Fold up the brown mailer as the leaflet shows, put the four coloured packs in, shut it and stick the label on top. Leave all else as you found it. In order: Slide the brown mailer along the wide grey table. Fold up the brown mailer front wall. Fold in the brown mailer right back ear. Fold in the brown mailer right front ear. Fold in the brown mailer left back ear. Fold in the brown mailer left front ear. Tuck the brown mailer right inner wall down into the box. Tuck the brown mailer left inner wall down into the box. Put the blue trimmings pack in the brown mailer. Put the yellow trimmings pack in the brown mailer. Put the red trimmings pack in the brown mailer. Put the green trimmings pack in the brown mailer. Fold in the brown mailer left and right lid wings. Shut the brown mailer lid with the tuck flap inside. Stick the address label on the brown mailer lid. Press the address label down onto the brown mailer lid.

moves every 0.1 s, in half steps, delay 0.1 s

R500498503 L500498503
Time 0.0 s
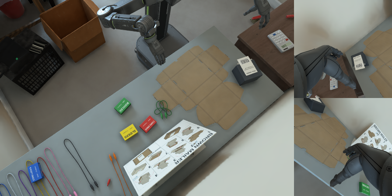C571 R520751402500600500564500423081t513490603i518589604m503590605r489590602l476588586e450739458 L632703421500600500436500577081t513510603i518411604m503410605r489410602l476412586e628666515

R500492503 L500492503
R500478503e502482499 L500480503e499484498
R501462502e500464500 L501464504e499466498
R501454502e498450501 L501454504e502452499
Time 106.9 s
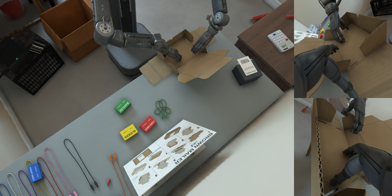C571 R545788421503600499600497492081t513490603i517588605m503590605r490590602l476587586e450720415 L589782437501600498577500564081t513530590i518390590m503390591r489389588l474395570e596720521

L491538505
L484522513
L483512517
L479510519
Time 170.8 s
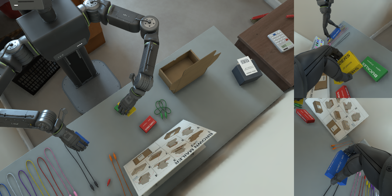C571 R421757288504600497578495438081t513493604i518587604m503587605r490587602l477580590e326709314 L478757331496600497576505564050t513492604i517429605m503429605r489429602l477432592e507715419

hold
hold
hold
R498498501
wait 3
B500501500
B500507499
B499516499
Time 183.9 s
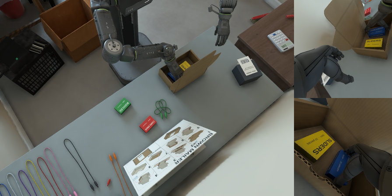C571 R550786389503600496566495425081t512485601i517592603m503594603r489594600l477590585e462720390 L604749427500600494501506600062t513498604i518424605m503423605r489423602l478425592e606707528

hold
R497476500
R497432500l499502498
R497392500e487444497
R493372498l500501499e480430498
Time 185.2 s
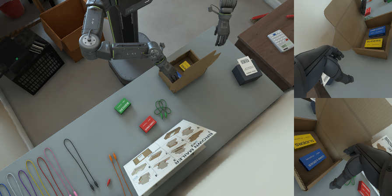C571 R534759374504600497585495447081t512485601i517591603m503594603r489594600l476592583e436708388 L604749427500600494501506600062t513498604i518424605m503423605r489423602l478425592e606707528

R409494416499454498500l500499500
R417496410499456498500l500500499
R428500407t500502501i501500500m500498501r500499501l500499501
R442500403500500500500
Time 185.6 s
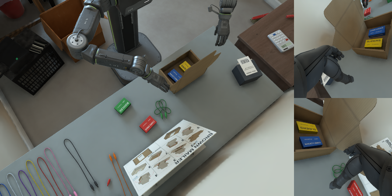C571 R517758357505600499596495474081t512485601i517591603m503594603r489594600l477589585e423712390 L604749427500600494501506600062t513498604i518424605m503423605r489423602l478425592e606707528

R457502401500526500500t500503502i500498501r500497502l499499501
R468506397498542501500t500504501i500497501m500498500
R476506394498546501500t500501501i500499501m500497501r500498501l500498502e535498492
R479508391498548501500t500502500m500499500r500497501e548494490
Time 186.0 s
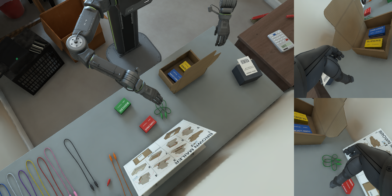C571 R510759340505600499592495462081t512489603i518588605m503592604r489591602l476588585e425713389 L604749427500600494501506600062t513498604i518424605m503423605r489423602l478425592e606707528

R479510391498548501500t500506502i500497501m500498501r500496500l500498501
R480514395497548500500t500503501i500499500m500496500
R484534410497542500500m500496501r500498500
R489568435497530500500
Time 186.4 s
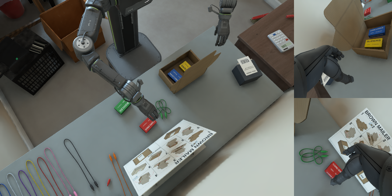C571 R507761321505600498579495438081t512492604i518584606m503588605r489587602l477586587e434714388 L604749427500600494501506600062t513498604i518424605m503423605r489423602l478425592e606707528

R494576461t500501500
R496556483t500501500
R499524496497502503500
hold
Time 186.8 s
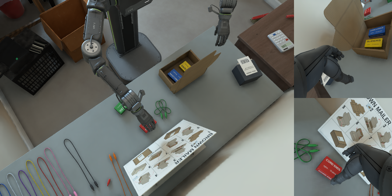C571 R506771314504600497572495431079t512493604i518583606m503586606r489587602l476586587e439719387 L604749427500600494501506600062t513498604i518424605m503423605r489423602l478425592e606707528

hold
hold
hold
hold
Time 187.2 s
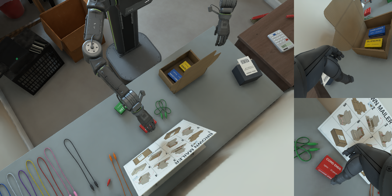C571 R506772314503600496572495431079t512493604i518583606m503586606r489587602l476586587e439719387 L604749427500600494501506600062t513498604i518424605m503423605r489423602l478425592e606707528

R505532503t500501501i500502499m500498500r500498500l500499501
R511564504500502500500t500503501r500497500l500501499
R511584504i500500499m500496500r500496500l500499500
R508578504i500501499l500497502
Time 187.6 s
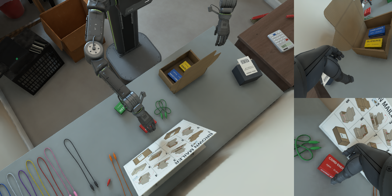C571 R507778314503600496572495431076t513495605i517581607m503585606r490585602l477586587e440721387 L604749427500600494501506600062t513498604i518424605m503423605r489423602l478425592e606707528

R501552504i500502499e518522503
hold
R497506503
Rt500501500i500507498r500497500l500498501
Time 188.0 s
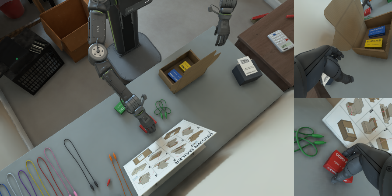C571 R508787314503600496572495430073t513496605i517579607m503582606r490583602l476583588e443726388 L604749427500600494501506600062t513498604i518424605m503423605r489423602l478425592e606707528

Rt500506501i500504499m500499500
Rt500503500i500503499m500496500r500497500l500497501
Ri500501499
Rt500500499
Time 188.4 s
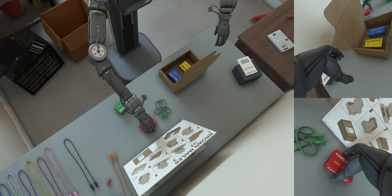C571 R508787314503600496572495430068t513500605i517580607m503580606r490580602l477580590e443726388 L604749427500600494501506600062t513498604i518424605m503423605r489423602l478425592e606707528

Ri500503498
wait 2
Rt500505501i501505499m500499500
Rt500501500i501506498m500500499
Rt500499500i500502499
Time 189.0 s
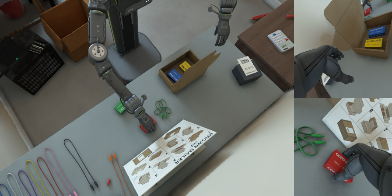C571 R508787314503600496572495430066t513502605i517581607m503578606r490579602l476580590e443726388 L604749427500600494501506600062t513498604i518424605m503423605r489423602l478425592e606707528

Ri500500499m500501500
Rt500501500i500498499m500498501r500497500l500498501
Rt500503500i500496499m500497501r500496500l500497501
Ri500497498m500497500r500497500
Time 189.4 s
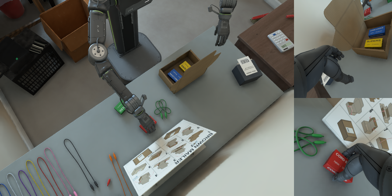C571 R508787314503600496572495430064t513501605i517578607m503578606r490578602l476579590e443726388 L604749427500600494501506600062t513498604i518424605m503423605r489423602l478425592e606707528

Rt500501500i500505499m500500499r500499500l501500500
Rt500507500i500506499m500497499l500500501
Rt500501500i500500499m500499500
Ri500499499
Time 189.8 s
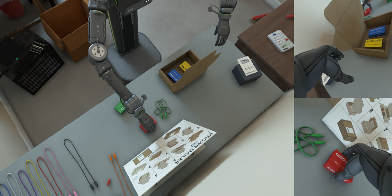C571 R508787314503600496572495430059t513506605i517579606m503574605r490576602l477577591e443726388 L604749427500600494501506600062t513498604i518424605m503423605r489423602l478425592e606707528

Ri500498499
Rt500501500i500497500m500498500r500497500l500499500
Rt500502500i500496500m500497500r500496500l500498500
Ri500495500r500497500l500499500
Ri501500500m500499500
